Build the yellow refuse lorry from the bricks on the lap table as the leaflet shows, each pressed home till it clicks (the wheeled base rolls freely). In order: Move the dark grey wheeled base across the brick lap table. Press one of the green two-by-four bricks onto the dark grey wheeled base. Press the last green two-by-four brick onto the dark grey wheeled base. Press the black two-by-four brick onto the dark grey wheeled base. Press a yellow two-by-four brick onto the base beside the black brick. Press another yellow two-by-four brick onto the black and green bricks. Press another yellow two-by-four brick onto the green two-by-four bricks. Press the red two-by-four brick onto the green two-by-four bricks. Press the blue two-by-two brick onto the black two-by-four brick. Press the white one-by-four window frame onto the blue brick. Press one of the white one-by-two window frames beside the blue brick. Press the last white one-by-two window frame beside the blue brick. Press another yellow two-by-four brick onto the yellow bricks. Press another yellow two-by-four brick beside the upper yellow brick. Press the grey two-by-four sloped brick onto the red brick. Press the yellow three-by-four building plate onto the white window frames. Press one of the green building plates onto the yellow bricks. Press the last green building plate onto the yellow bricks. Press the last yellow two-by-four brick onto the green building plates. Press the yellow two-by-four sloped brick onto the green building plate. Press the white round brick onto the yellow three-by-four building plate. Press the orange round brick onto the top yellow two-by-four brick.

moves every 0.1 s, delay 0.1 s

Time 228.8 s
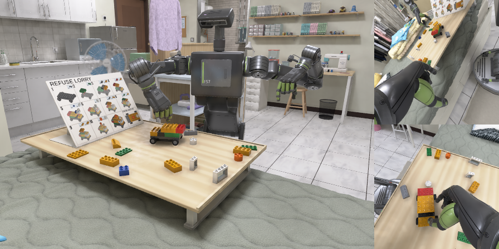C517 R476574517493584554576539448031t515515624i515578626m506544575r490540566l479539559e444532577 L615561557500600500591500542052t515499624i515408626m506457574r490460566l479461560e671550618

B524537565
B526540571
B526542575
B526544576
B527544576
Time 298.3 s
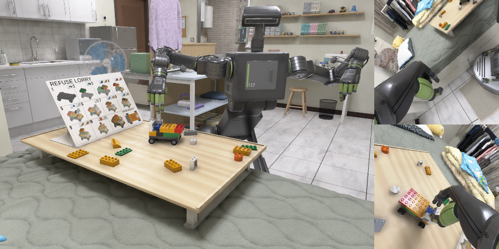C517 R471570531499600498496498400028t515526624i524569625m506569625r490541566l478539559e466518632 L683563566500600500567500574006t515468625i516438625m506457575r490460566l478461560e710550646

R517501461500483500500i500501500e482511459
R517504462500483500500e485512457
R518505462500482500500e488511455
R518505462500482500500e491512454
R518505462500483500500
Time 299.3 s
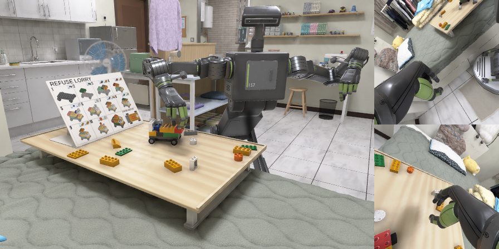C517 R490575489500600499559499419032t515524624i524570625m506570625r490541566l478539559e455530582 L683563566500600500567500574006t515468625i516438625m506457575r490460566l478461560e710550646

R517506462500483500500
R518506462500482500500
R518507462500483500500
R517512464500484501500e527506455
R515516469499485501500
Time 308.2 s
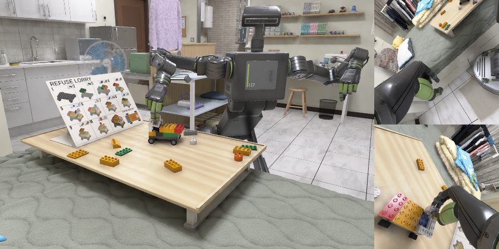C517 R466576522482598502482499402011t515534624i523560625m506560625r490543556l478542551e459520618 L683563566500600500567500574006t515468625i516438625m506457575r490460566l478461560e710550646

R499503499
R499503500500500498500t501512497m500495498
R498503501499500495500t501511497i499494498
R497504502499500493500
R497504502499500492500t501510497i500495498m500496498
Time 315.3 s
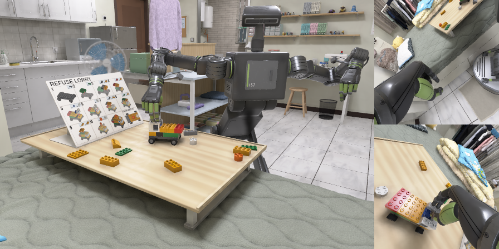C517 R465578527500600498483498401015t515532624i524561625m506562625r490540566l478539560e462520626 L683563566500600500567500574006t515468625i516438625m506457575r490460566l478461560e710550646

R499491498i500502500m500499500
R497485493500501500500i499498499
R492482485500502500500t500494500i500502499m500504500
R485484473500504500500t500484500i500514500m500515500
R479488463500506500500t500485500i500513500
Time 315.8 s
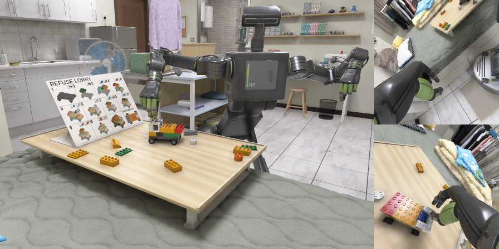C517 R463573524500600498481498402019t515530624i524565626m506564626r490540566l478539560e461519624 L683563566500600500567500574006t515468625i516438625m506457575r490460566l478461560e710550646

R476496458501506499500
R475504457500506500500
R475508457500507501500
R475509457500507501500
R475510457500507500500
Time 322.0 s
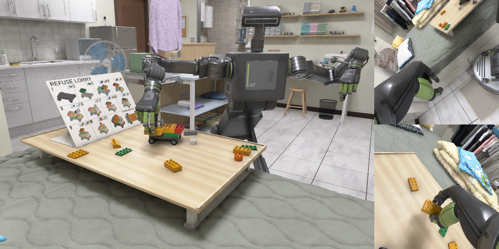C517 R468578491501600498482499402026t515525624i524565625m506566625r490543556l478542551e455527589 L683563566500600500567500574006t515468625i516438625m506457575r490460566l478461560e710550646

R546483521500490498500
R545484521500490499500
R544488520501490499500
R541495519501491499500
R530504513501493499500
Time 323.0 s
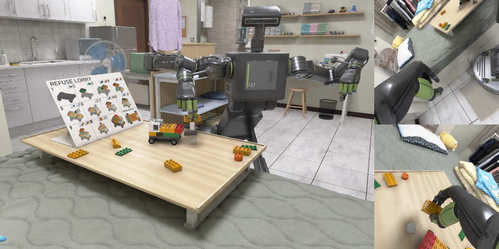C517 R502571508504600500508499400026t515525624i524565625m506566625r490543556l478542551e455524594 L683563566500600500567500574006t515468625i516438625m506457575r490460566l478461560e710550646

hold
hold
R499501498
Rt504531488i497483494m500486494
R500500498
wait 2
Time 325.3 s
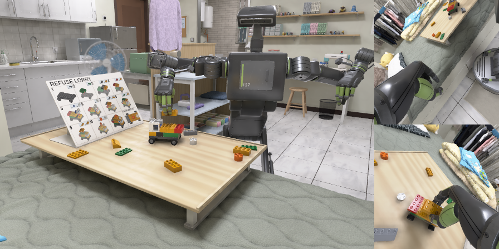C517 R479572532504600499483500401026t515525624i524565625m507566625r490543556l478542551e455524628 L669563542500600500584500555006t515468625i516438625m506457575r490460566l478461560e715550614

R502510497
hold
hold
hold
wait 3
R498506500501501500500
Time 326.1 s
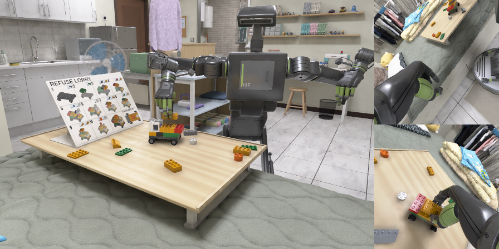C517 R479575531504600499483500401026t515525624i524565625m507566625r490543556l478542551e455525627 L669563542500600500584500555006t515468625i516438625m506457575r490460566l478461560e715550614

R497513500501501501500
R497514500
R499511500
hold
R500501499
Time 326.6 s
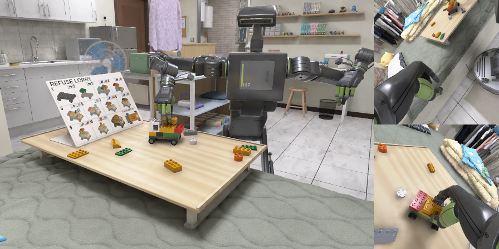C517 R478581532503600500482500402026t515525624i524565625m507566625r490543556l478542551e455524627 L669563542500600500584500555006t515468625i516438625m506457575r490460566l478461560e715550614

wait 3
R500500499
hold
hold
R499501499500501500500
hold
R499501499
R499501499
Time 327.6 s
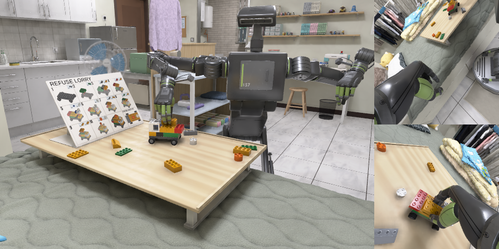C517 R478582532503600500481500402026t515525624i524565625m507566625r490543556l478542551e455524627 L669563542500600500584500555006t515468625i516438625m506457575r490460566l478461560e715550614

R500502499
R500502499
R500503499
R500505499
R500506500500500500500
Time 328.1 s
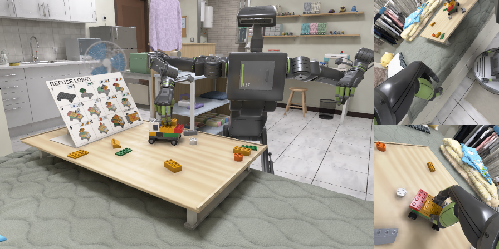C517 R478582532503600499481500402026t515525624i524565625m507566625r490543556l478542551e455524627 L669563543500600500584500555006t515468625i516438625m506457575r490460566l478461560e715550614

R500508500
hold
hold
R499508500
Rt505531489m499487495
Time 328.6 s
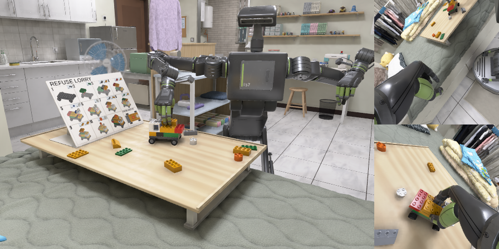C517 R478583532503600498481499402025t515525624i524565625m507565625r490543556l478542551e455524627 L669563543500600500584500555006t515468625i516438625m506457575r490460566l478461560e715550614

hold
hold
hold
R499503500t502516496i499492498m499493498
R499500500500500500500t499500500i500499500m500499500
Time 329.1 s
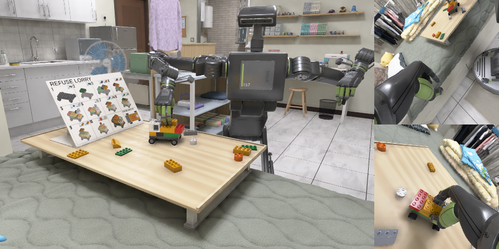C517 R478583532503600498481499402026t516525624i524565625m507565624r490543556l478542551e455524627 L669563543500600500584500555006t515468625i516438625m506457575r490460566l478461560e715550614

R499500500t500498500i500502500m500502500
Rt500497500i500504500m500504500
R500500500t500495500i500508500m500507500r500499502l500499501
R500498499t500496500m500506500r500497503l501497503
R500492499t500499500r500499505l500499504
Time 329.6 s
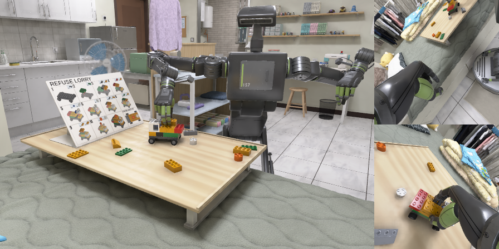C517 R478583532503600498481499402035t515520624i524570625m507570625r490543556l478542551e455524628 L669563542500600500584500555006t515468625i516438625m506457575r490460566l478461560e715550614

R500485499t500507500i500493500m499494500r500499509l501499508
R501484499501500501500t500513500i500487500m499489500
R502487499t500512500i500487500m500488500
R503493499502499502500t500510500i499493499m500490500r500500501l500500501
R502498499502498502500t500502500i499495499m500495500
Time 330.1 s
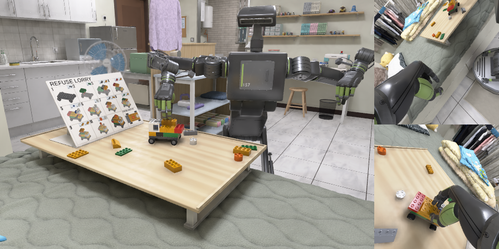C517 R478576532502600499481499402019t515529624i524562626m506564625r490540566l479539560e455524628 L669563542500600500584500555006t515468625i516438625m506457575r490460566l478461560e715550614

R501500499501499501500t500502500i500497500m500497500
R500500499t500503500
Rt500507498i499498499m500496498r500500499l500500499
Rt500502500i500499500m500499500r500499500
Rt501507498i499496499m500497499r500500499
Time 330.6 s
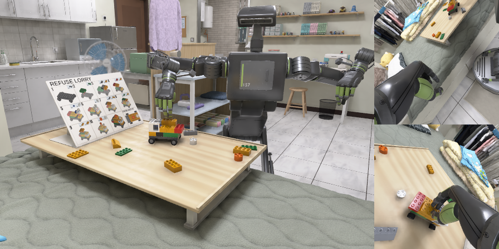C517 R479576532500600501483501402006t515536624i524557625m506557625r490540566l479539560e455524627 L669563542500600500584500555006t515468625i516438625m506457575r490460566l478461560e715550614

Rt501514495i499492497m499493497r500500497l500500497
R500503499t500502500i500499500m500499500r500501500l501500500
R500506499t499494503i501504502m500504502r500500501
R500507499i501504501l500500502
R501506499t500496501
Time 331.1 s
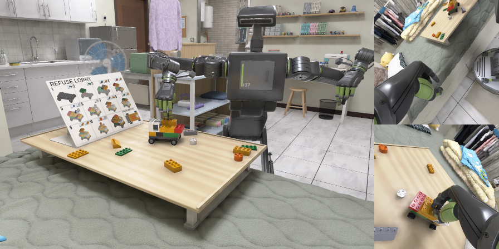C517 R479577532500600501483501402000t515540623i523555625m506555624r490541565l479539559e455524626 L669563542500600500584500555006t515468625i516438625m506457575r490460566l478461560e715550614

R501507500
R500509501i500502501
R499512501t500499500i500503501
R499514502
R499515502m501501501
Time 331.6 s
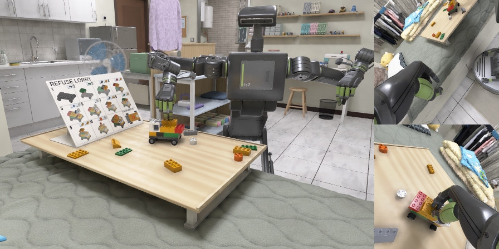C517 R479578532499600499483499402004t515537624i523556625m506557625r490540566l478539559e455524626 L669563543500600500584500555006t515468625i516438625m506457575r490460566l478461560e715550614

R499515502i501503502m501502501
R499516503t501498501i501504502
R499517503
hold
Ri501505502m500503501
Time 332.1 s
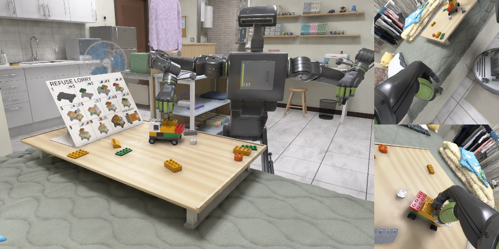C517 R479579532499600498483498402004t514537624i523556625m507557625r490540566l478539559e455524627 L669563543500600500584500555006t515468625i516438625m506457575r490460566l478461560e715550613

Rt502497501
hold
Ri501506502
Rm500502501
Ri502507502m500502502
hold
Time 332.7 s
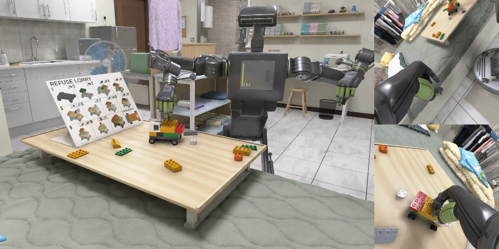C517 R479579532499600498483498402005t514537624i523556625m506558625r490540566l478539559e455524627 L669563543500600500584500555006t515468625i516438625m506457575r490460566l478461560e715550613

Rt502495502i502509503m500503502
R499512502502500499500
R499506501501500499500t502494502i502510503m500504502
R499503500t500498500i502510502
R499500499500501500500t499501499i502510502
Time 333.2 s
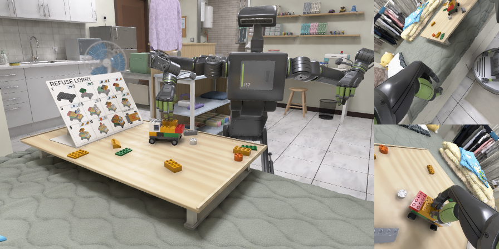C517 R479578532500600498483498402011t516532626i524557626m506559626r490540566l478539559e455524628 L669563542500600500584500555006t515468625i516438625m506457575r490460566l478461560e715550613

R499496498t499502499m500503501
R499490499t499502499i499497499
R500481500i499494498m500499499
R500474500i499494499m500498499
R500474500i499497499m500498499
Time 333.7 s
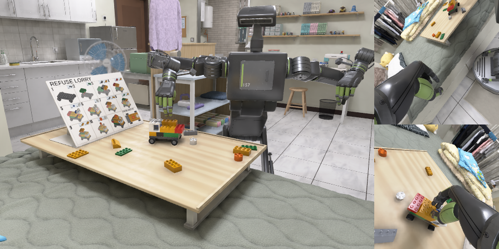C517 R479572532500600497482497402011t515535624i524561626m506561626r490540566l478539559e455523628 L669563542500600500584500555006t515468625i516438625m506457575r490460566l478461560e715550614

R500479499
R500488498
R500496499
hold
hold
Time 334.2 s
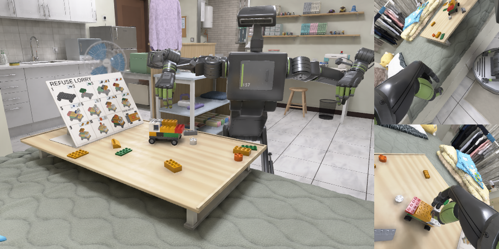C517 R479565532500600497482497402009t515535624i523559625m506559626r490540566l478539559e455524628 L669563542500600500584500555006t515468625i516438625m506457575r490460566l478461560e715550614

hold
Rt500495501i501507502m500496497
Rt500481503i499522504m499486485
Rt500465501i498535501m499483467
Rt500463498i494536496m499490459
Rt500471496i495524495m501499468
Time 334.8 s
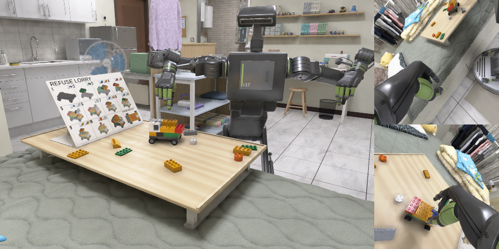C517 R479565532500600497482497402041t515509627i522588628m505542599r490540566l478539559e455524628 L669563542500600500584500555006t515468625i516438625m506457575r490460566l478461560e715550614

Ri494512497m501502484
Rm501501494
hold
R500499497500499500500
R501493489500497500500
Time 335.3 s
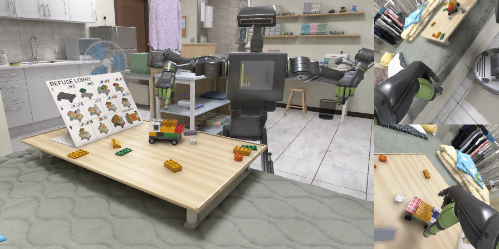C517 R479565532500600497482497402071t515488623i515604624m506544574r490540566l478539559e455524628 L669563542500600500584500555006t515468625i516438625m506457575r490460566l478461560e715550614

R502489478500495500500t500505501i500495501
R504495464501492500500t500512501
R505504453501489500500t500508501i500495500
R506511448501487500500t500506500i500500499
R506514449500487500500e502518450
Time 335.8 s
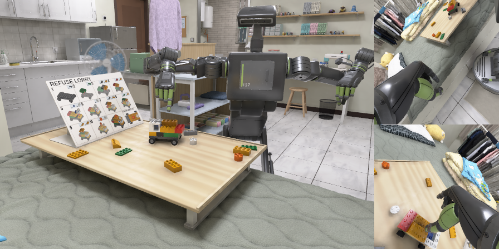C517 R481564515500600498497498400056t515498624i515594627m506544574r490540566l478539559e452531611 L669563542500600500584500555006t515468625i516438625m506457575r490460566l478461560e715550614

R505515450500488500500i500504498
R505515450500488500500
R506516450500488500500
R505516450499488501500t500503501i500506499
R505517450499488501500t500515501i500494501m500500498r500500498l501500498
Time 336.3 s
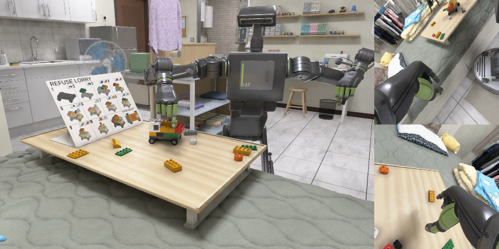C517 R484572487501600500521500402054t515500624i515593627m506544574r490540566l478539560e456541583 L669563542500600500584500555006t515468625i516438625m506457575r490460566l478461560e715550614

R505518451500488500500t500499500i500503498m499500500r500500501l501500500
R505521456500489500500i500504498m500500501r500500501
R504523462499491501500m500500501l500500501
R502522474499494501500i499506498
R500518486499496501500
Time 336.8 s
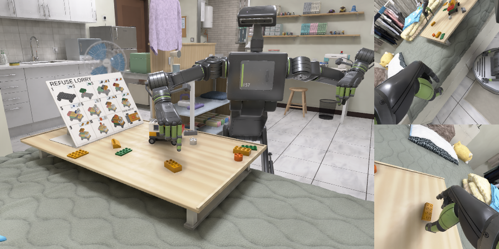C517 R487584463501600501540501408053t515500624i516592627m506544574r490540566l479539559e470546559 L669563542500600500584500555006t515468625i516438625m506457575r490460566l478461560e715550614

R499510495t500501500i500506498
R499502500499500500500t500515501i500494501m500500498r500500498l500500499
R499499501t501528499i501480501m500500497r500500497l500500497
Rt502534496i502470499m500500497
Rt500486499i500515497m500500502r500500502l500500501
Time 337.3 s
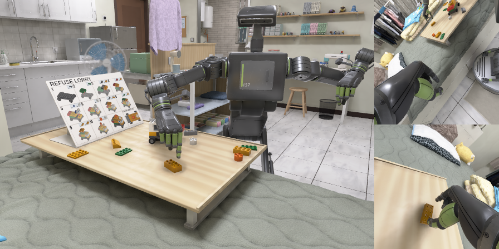C517 R487588461500600500542500409025t516520625i516577629m506544572r490540564l479539558e473548556 L669563542500600500584500555006t515468625i516438625m506457575r490460566l478461560e715550614

Rt499478501i499520497
Rt499495501i498505498
Rt499499499i499501497
Rt500491499i500510498
hold
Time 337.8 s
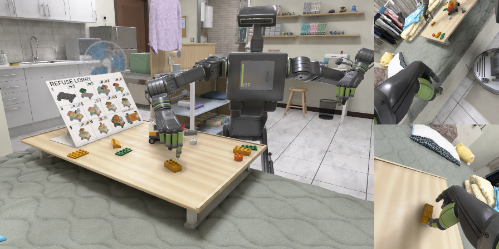C517 R486588461500600500542500409036t515512625i515583626m506544574r490540566l479539559e473548556 L669563542500600500584500555006t515468625i516438625m506457575r490460566l478461560e715550614

R499498501
R499498502e497496502
hold
Rt500499500
hold
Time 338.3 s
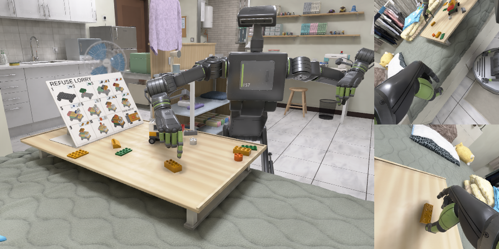C517 R486588461500600500542500409055t515499624i515594625m506544574r490540566l479539559e472547556 L669563542500600500584500555006t515468625i516438625m506457575r490460566l478461560e715550614

hold
R499508501
R498517501
R498523500500499500500
R498523500
R499519501
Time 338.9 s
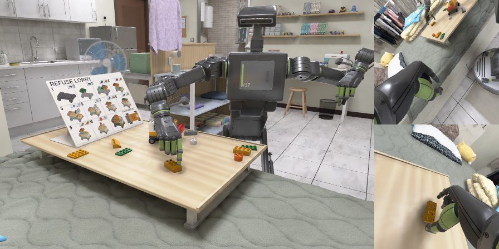C517 R486596461500600500543500410055t515499624i515594625m506544574r490540566l479539559e473550556 L669563542500600500584500555006t515468625i516438625m506457575r490460566l478461560e715550614

R499513501
R500506500
R500501500
hold
Rt500506500i500495500
hold
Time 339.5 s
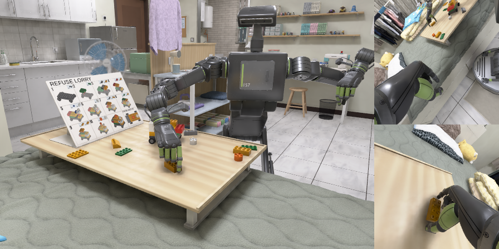C517 R485601461500600500543500410055t515499624i515594625m506544574r490540566l479539559e474553557 L669563542500600500584500555006t515468625i516438625m506457575r490460566l478461560e715550614

Rt500506500i500495500
Rt500506500i500495500
Rt500506500i500495500
Rt500505500i500495500
Rt500501500i500498500
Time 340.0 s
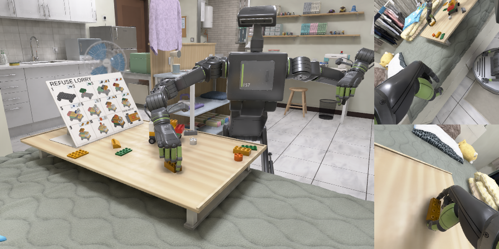C517 R485601461500600500543500410042t515508624i515586625m506544574r490540566l479539559e474553557 L669563542500600500584500555006t515468625i516438625m506457575r490460566l478461560e715550614

Rt501511500i501488500m500500498r500500498l500500499
Rt501522498i502477498m500500497r500500497l501500497
Rt502530495i503471495m500500497
Rm500500497r500500497l501501497
Rt501531494i502470494m500500497r500500497
Rm500500497r500500497l500500498
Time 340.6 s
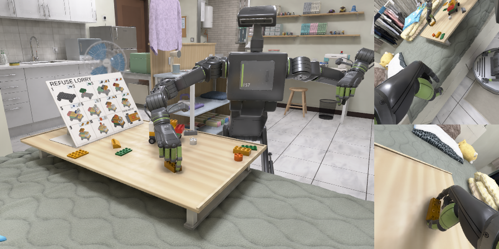C517 R485601461500600500543500410038t515510624i516584625m506544571r490540563l479540556e474553557 L669563542500600500584500555006t515468625i516438625m506457575r490460566l478461560e715550614

Rm500500497r500500497l500500498
hold
R500497501t502530495m500500497r500501497l500501498
R499489506500498500500
R498479513500495500500m500500497l500501498
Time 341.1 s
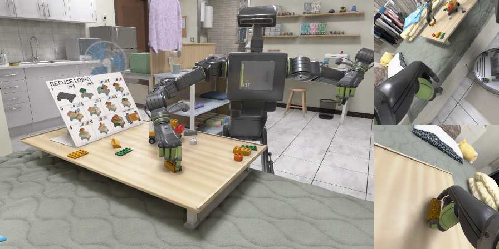C517 R485600461500600500543500410038t515510624i514583625m506544566r491540559l479540553e474553557 L669563542500600500584500555006t515468625i516438625m506457575r490460566l478461560e715550614

R496472525500491500500m500501498r499501499
R495469535500488500500
R494471541500486500500
R495475544501485500500m500501499r500501499l500501500e479487530
R495478546501484499500
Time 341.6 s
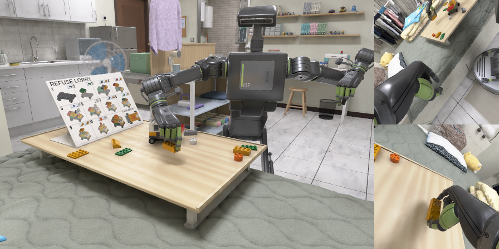C517 R484586476500600499558500419039t515510624i514583625m506545563r490542557l478541551e465549568 L669563542500600500584500555006t515468625i516438625m506457575r490460566l478461560e715550614

R494478546501483499500
R494478546501483500500
R495478546502484500500
R495479546502484499500
R494482546501483499500
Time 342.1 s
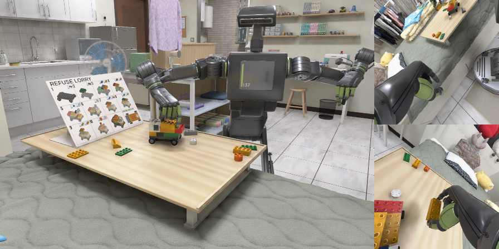C517 R481574501499600500580501440039t515510624i514583625m506546562r490542556l478542551e456542585 L669563542500600500584500555006t515468625i516438625m506457575r490460566l478461560e715550614

R495492544501484500500
R495503539501486500500
R497512527501490499500
R498514514501495499500
R499509505501498500500
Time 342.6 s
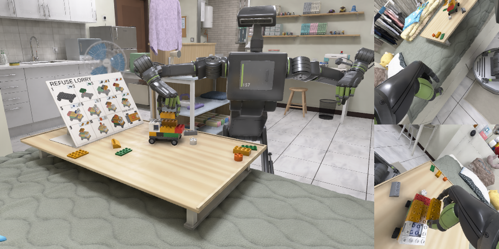C517 R479572523499600500593501463039t515510624i514583625m506546562r490542556l478542551e452537600 L669563542500600500584500555006t515468625i516438625m506457575r490460566l478461560e715550614

R500503501501499500500
hold
Rt501530494r500501499
hold
hold
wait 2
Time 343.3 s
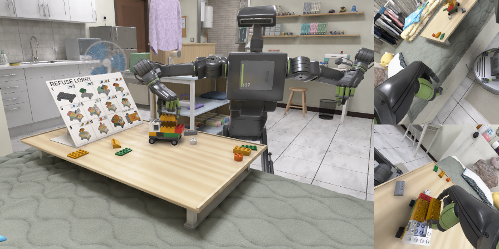C517 R479575524500600501594501465039t515510624i514583625m506546562r490543556l478542551e452537601 L669563542500600500584500555006t515468625i516438625m506457575r490460566l478461560e715550614

hold
R501500498
hold
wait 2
R498504499501499499500
R497508498502497499500t500530495
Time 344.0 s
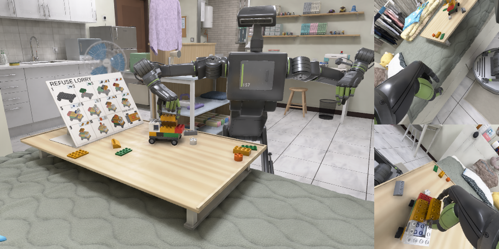C517 R479575524500600501594501465039t515510624i514583625m506546562r490543556l478542551e452537601 L669563542500600500584500555006t515468625i516438625m506457575r490460566l478461560e715550614

R498509498
R499507499
R500504500
hold
hold
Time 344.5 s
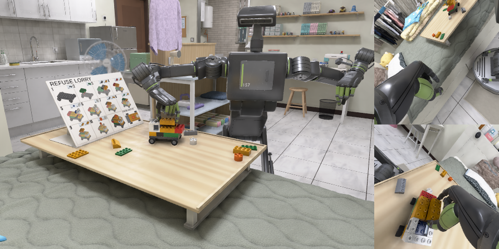C517 R478579524500600503595501467039t514510624i514583625m506546562r490543556l478542551e453539599 L669563542500600500584500555006t515468625i516438625m506457575r490460566l478461560e715550614

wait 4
R500500500500501499500
R499500501500502499500
R499500502
R500501501
R500502500
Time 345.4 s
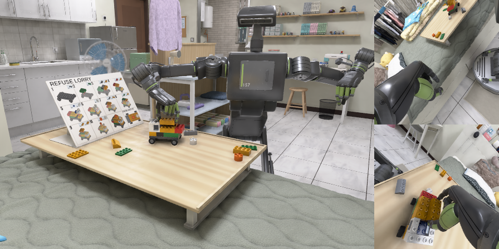C517 R478579524501600503594500466039t513510624i514583625m506546562r490543556l478542551e452538601 L669563542500600500584500555006t515468625i516438625m506457575r490460566l478461560e715550614

R500503499
R500504499
R500504500
R500503500
R500502500
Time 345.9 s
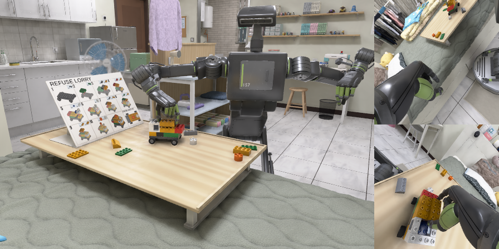C517 R478581524501600503594500466039t514510624i514583625m506546562r490543556l478542551e452538601 L669563542500600500584500555006t515468625i516438625m506457575r490460566l478461560e715550614

R500502499
R500502499t503531495
R500503499
R500504500
R499505500
